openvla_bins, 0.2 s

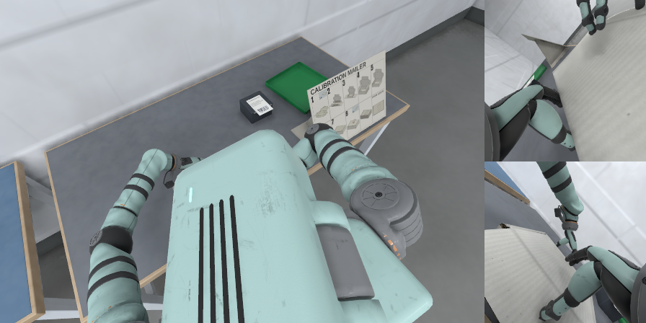R -63 131 799, -23 25 94, -64 -77 5, 81, tips 12 -11 102, 18 89 104, 3 90 105. L -175 44 915, 13 49 86, -85 51 -15, 68, tips 11 1 105, 17 -80 106, 4 -80 105. Base. Camera 842, -5 -54 -84

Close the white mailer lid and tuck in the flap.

126 126 134 146 114 136 255 129 129 127 128 128 128 128 128 128 128 128 128 128 128 128 194 129 122 129 127 131 129 128 131 128 128 128 128
